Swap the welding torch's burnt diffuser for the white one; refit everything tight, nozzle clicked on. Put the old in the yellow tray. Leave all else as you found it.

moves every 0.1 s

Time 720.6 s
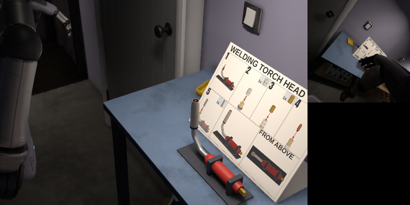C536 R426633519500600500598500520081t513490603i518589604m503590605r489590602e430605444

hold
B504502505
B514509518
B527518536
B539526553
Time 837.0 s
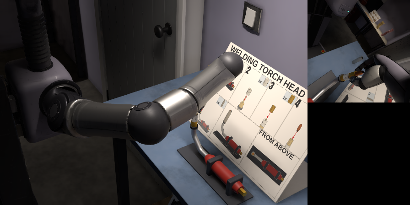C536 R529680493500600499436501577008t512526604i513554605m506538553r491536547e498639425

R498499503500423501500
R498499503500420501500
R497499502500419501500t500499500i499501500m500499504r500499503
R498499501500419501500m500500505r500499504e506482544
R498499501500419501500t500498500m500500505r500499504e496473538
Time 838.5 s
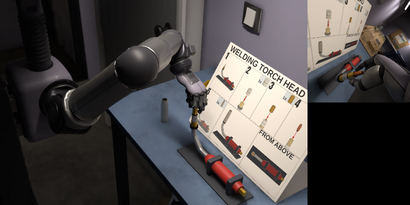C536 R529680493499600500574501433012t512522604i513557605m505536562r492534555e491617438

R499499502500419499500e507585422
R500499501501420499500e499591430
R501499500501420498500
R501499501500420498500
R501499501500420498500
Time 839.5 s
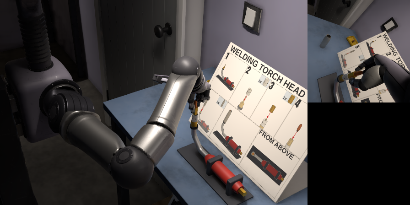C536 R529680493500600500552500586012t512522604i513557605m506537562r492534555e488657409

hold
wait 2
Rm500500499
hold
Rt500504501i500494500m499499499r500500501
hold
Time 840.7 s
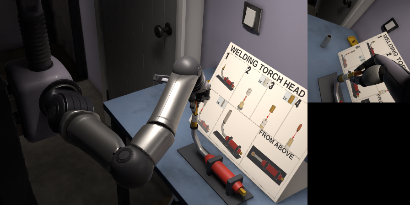C536 R529680493500600500551500586004t512527606i513551606m505536562r492534556e488657409

R499500501500503500500t501511496i502487495m501500497r500500497
R499500501500509500500
R499499501500519500500i502488496
R499499500500534500500i502489496m500500497r500500498
R498499500499552500500t502511496r500500498
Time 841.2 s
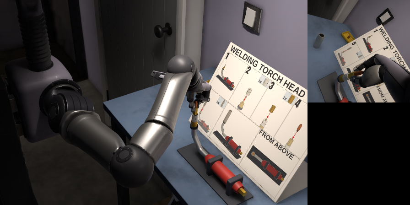C536 R529680493499600500569501573003t512528605i513550606m506537559r492534552e488657409

R498500500499566499500m500500497r500500498
R498499501499575499500t503511496i502487495m500500497r500500498
R499499500500579498500t502512496i502485494r500500498
R499499500500580498500t503513496i503484494m500500498r500500498
R499499500499580498500i503484494m500500498r500500498e519443561
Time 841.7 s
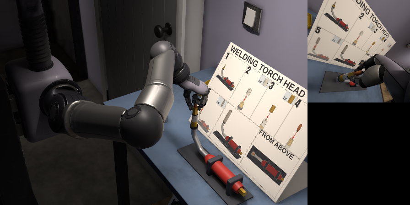C536 R529680493498600500600502493002t512529604i513550605m506537555r492534550e493639419

R498499501499580498500m500500498r500501498
R498499501498580499500e508452569
R498499502498580499500e498452570
R498499501498580499500t503515495m500501499r499501499e491456568
R498499501499580498500e492469560
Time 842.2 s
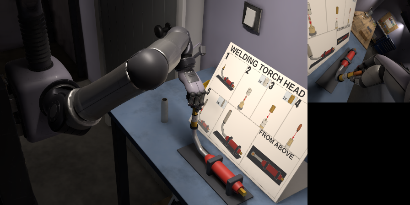C536 R529680493498600500543501410002t512528604i515549606m506537553r492535547e496619445

R499498501499580498500
R499499501499580498500
R499499501499579499500
R499499502500579499500
R499499501500579500500
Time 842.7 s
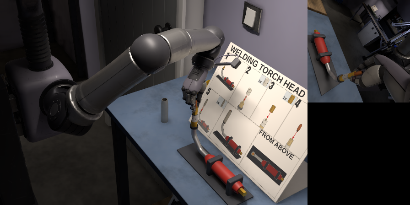C536 R529680493500600500433500425003t512528604i515549605m506538553r491536547e497617458

R499499501500579500500
R499499501500579500500e505513468
R500499501500579500500e506523448
R499499501500579500500t505515495r500501500e504536430
R499499500500580501500e500547421
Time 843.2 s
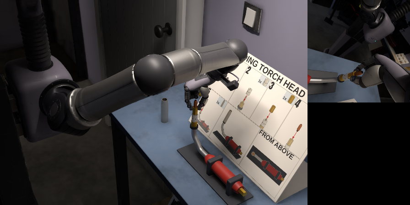C536 R529680493501600499402501521003t512528605i515549605m506538553r491536547e499623446

R499499500500580501500e491552420
R499499500501580500500e482553424
R499498500501567500500
R499498501502545500500
hold
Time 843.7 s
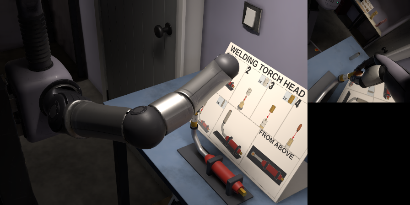C536 R529680493499600499454500589003t512528604i515549606m506538553r491536547e494640420

hold
hold
Rt505511497i500490497
Rt503507498i499493498
Rt502504499i500497499
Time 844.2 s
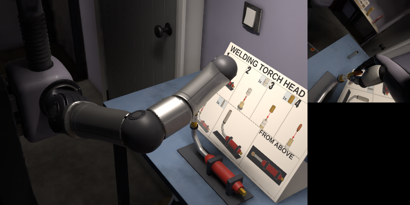C536 R529680493499600500458500591004t514528605i513550606m506538553r491536547e493641418

R498499500500498499500t499501500i501500500
R498499500500493499500t499499500i501501500
R498499500499486500500t499498500i501502500
R499500501499471500500t500497499i501503499
R499500501499453500500t500495499i500505499m500499502r500499502
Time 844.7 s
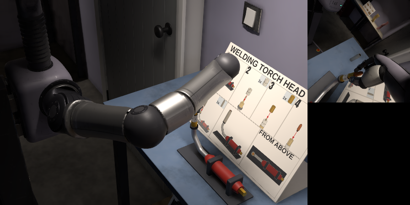C536 R529680493500600499447500585007t513525605i514552606m506538553r491536547e495640421

R500500501500437500500t500496500i499505500m500499506r500499504
R499500502500427501500t500498500m500498506r500499504
R499499502500423501500i499501500m500499506r500499505
R498499502500422501500i499500500m500500505r500499504
R498500501500422501500m499501504r500499504
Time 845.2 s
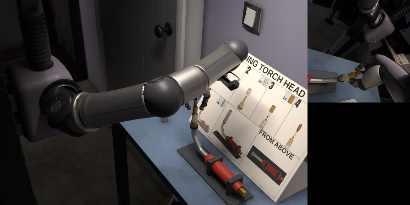C536 R529680493501600499400501499012t513522604i513557605m506536560r491534553e504634440

R498500501500422501500m499501503e503483540
R498499500500423501500m499501503e494473535
R498498501500423501500e484463531
R498498500499422501500e475456525
R498498500499422500500e466452519
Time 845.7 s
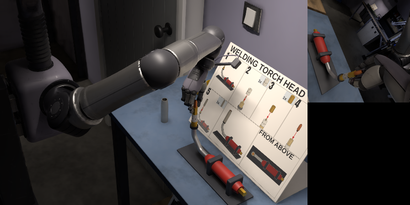C536 R529680493500600500449500414013t513522604i513557606m505537564r491534555e502624453

R499498499499422500500m500500499e464457506
R499498498499422500500
R499499498499422501500
R500499499499422501500
R500499500500422501500e491514442
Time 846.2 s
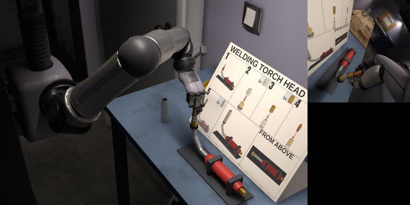C536 R529680493500600500549500413012t513522604i513557606m505537563r491534555e492614449

R499499502500422500500e500537430
R498500502500422500500e508564422
R499500502500422499500e508583423
R500499501500435499500
R501498500500457498500m501500500
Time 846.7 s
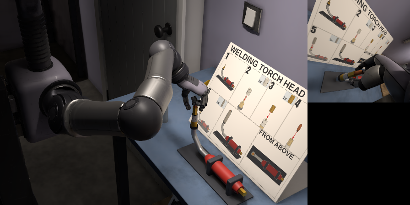C536 R529680493499600500600501493012t513522604i513557606m505537563r491534555e493635421

hold
hold
hold
hold
Rm499500500
Rt500505500i500494500
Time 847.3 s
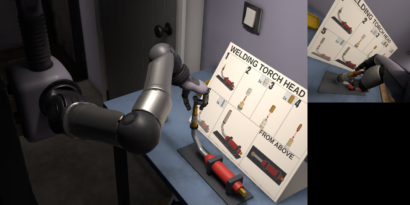C536 R529680493500600500600500505012t513522604i513557606m506537563r491534555e492641417

R499500501500501500500
Ri501494500
R499500501500502500500t500504500i501493500
Rt500504500i500498500
R499500501500502500500t500501500i500497499
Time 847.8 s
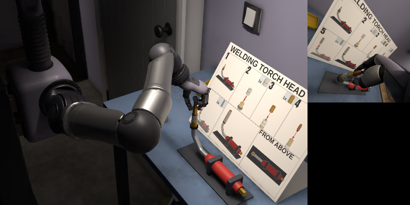C536 R529680493500600500600500503004t513527605i513551607m505537563r491534555e492640417

R499500501500502500500t500505498i501492497m500500499
R500500501500503500500t501510496i502486495m501500497r500500497
R499499501500508500500t501513495i503484494e504497506
R499499501500518500500m500500497
R499499501500534500500t501513496m500500497r500500498
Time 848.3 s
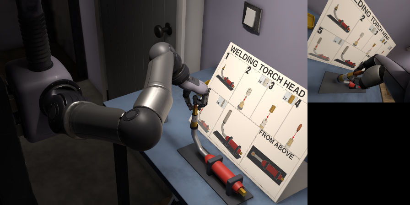C536 R529680493500600500600500495003t513528604i514549606m506537560r491534552e493639419

R499499501500551500500r500500498
R498499501499565500500m500500497r500500498
R498499501499572500500e510458562
R498499501499575499500t504513496m500500497r500501498e502458565
R498499501499576499500e495459565
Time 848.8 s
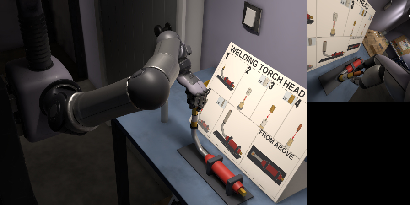C536 R529680493499600500566501425003t511528604i515549605m505537556r491534550e497624438

R498499501499576499500e492466561
R498499502499577499500t504514496m500500498r500501498e494476554
R499499502499577499500
R499499502499577499500
R499499502500576499500
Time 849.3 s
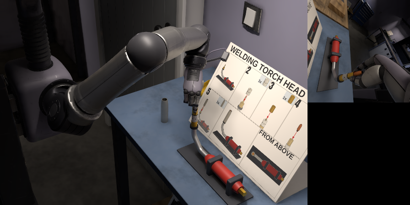C536 R529680493499600500481500402003t512528604i515549605m505537553r491536547e496615457

R499499501500576499500
R499499501500576500500
R500499501500576500500e506511480
R500499501500576500500e507518462
R500499501500576500500t505514495m500501500e507528444
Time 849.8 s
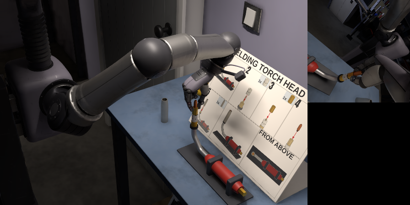C536 R529680493501600500406500465003t512528604i515549605m505537553r491536547e498619454

R500500500500577501500e503536431
R500500500500577501500e497543424
R499500500501577501500e490549423
R499499500501576500500e484555426
R499499500501564500500
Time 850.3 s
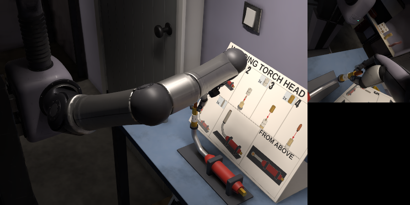C536 R529681493500600498421501561003t513528604i515549606m505538553r491536547e497634427

R499498501502543500500e487536462
hold
hold
R498499501
hold
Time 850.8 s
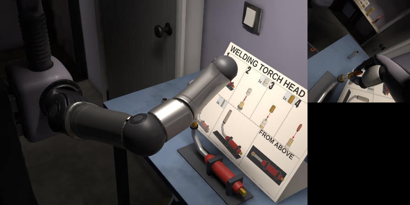C536 R529680493499600500458500591003t513528604i515549606m505538553r491536547e494643418

hold
R498499500500499499500t503507498i500493498
R498499500499497500500t500501500i500501500
R498499500499490500500t500499500i500502500
R499499501499480500500t500497500i500503500
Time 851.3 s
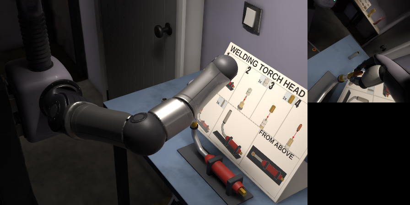C536 R529680493500600500453500588006t512527604i514552606m505538553r491536547e494643419

R499500501500461500500t500496500i500503500
R499499501500443500500t501495500i500505500m500499502r500499502
R499500501500429500500t500497500i499504500m500499505r500499504
R499499502500422500500m500498506r501498505
R498499502501420501500m500499506r500499505
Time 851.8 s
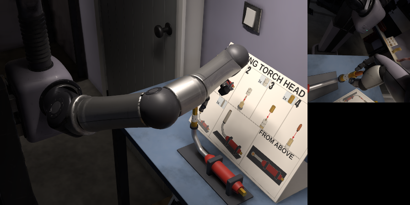C536 R529680493501600499404501528012t513522604i513557606m505536558r492534551e502637433

R498499502500420501500m500500505r500499504
R498500501500420501500m500501504r500500503e506480545
R498500500500420501500e496471540
R498499500500420501500m500501503e486461534
R498498500499420501500e475454529
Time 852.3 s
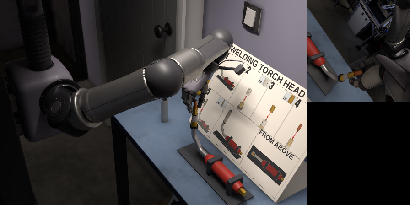C536 R529681493500600501422501438012t512522604i513557606m505537562r492534555e505629450

R499498500499419500500e464448523
R499498499499419500500m499500500e462453511
R499498498499419500500m500499499
R499499498499420501500
R500499499499420501500m500499499e486502453
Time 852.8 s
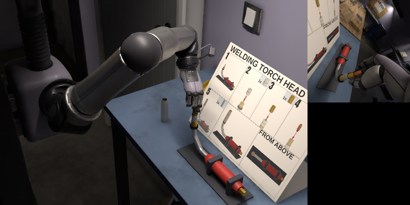C536 R529680493500600500517500401012t512522604i513557606m505537563r492534555e493613453

R500499500500420501500m500500499
R499499502500419500500e499538428
R498499502500419500500e507565420
R498499502500419499500e509586422
R500499501501420499500
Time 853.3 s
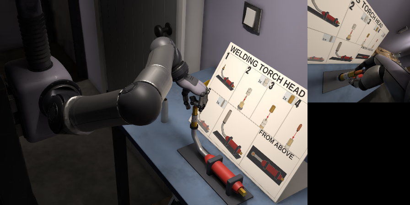C536 R529681493498600500598502479012t512522604i513557606m505537562r492534555e492629426

R501499500501421499500
R501499501500421498500
R500499501500420498500m500500501
R501499502501424498500
R501499502501443498500
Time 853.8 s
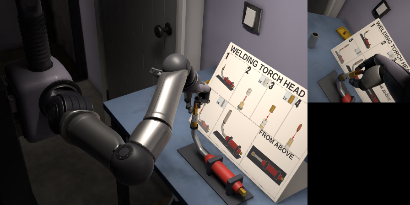C536 R529680493499600499568502574012t512522604i513557606m505536562r492534555e488655409

hold
hold
R499499501500495500500
hold
hold
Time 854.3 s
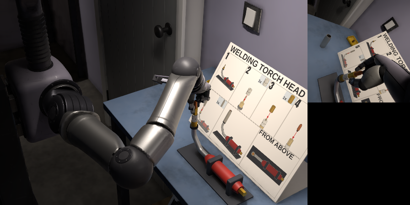C536 R529680493500600500552500586012t512522604i513557606m505537563r492534555e487657408

hold
R499500501500501500500t500504500i500494499
hold
Rt500504500i500494500
R499499501500501500500t500504500i500496500
R499499501500502500500t500504500i500496500
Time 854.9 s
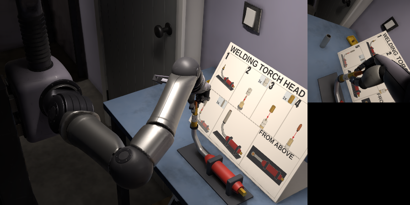C536 R529680493500600500552500585005t513526604i513551606m505537563r492534555e487657408

Rt500504500i500501500
R499500501500502500500t501505499i501493498m500500499
R499500501500504500500t501511496i502487495m500500497r500500498
R499500501500513500500i502486495
R499500500499525500500t501512496i502486495m500500497r500500497
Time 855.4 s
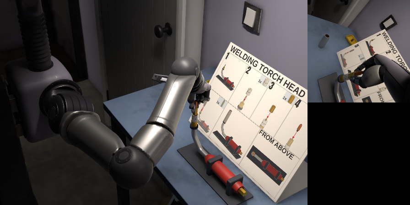C536 R529680493499600500557500582003t512528604i513550605m505537561r492534554e487657408

R499499500499543500500m500500497
R499499500499558500500r500500498
R499499500499568499500t502513496i503485495m500500497r500500498e514460522
R499499500500573498500t502515495i503483494r500500498
R498499500500575498500t502517494i503481493m500500497r500500498
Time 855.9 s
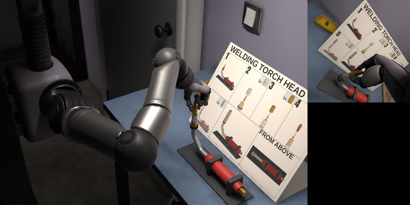C536 R529680493498600499597502526002t512529604i514550606m505537557r492534551e491647414

R498499500500575498500i502481492r500500498
R498499500499576498500m500500498r500501498
R498500501499575499500t503517494m500500498
R498500502498575499500t506516494m500500498r500501499e506454566
R499499503498575499500t509516494i494484492m500501498r500501499e498455566
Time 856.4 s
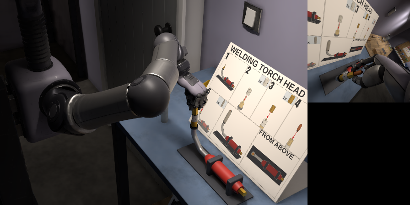C536 R529681492499600501580501440000t508531603i523545605m505537554r492535548e497627435

R499499502498575499500t512515494i494484492e491457565
R499498501499576499500t508514495i495486493r500501499e492469558
R497498500500576499500t506516494i500482492
R498499501500575499500t502518494
R500499502499575499500i496484493
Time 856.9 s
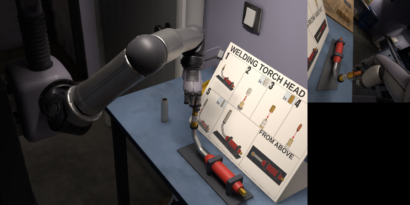C536 R529681493500600500483500401001t508529604i519547605m505538553r492536547e496616455

R499499502499574500500
R497499502500575500500t506516494i501482492
R497499503500574500500e507510488
R498499503500575500500t504517494i504480491
R499499503500572500500e504515464
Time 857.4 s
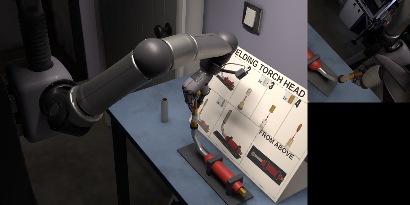C536 R529681493500600500408500460002t507528604i513548605m505538553r492536547e499619456

R499499503500560500500t502517494e503517460
R499499503500545500500e503518461
R500499503501533500500e502516468
R500499504501527500500t502516494e500515471
R501499504501525500500e499515473
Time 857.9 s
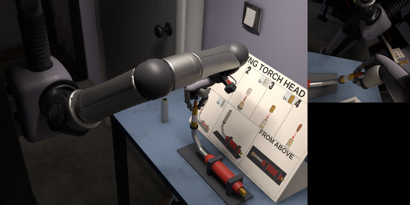C536 R529681493500600499403500523001t504529603i514547605m505538553r492536547e499625442

R501499503501525500500e499516474
R501499503501524499500e498516474
R501498504501524499500e497517474
R502498504500524499500e496517474
R502498504500524499500e496518475
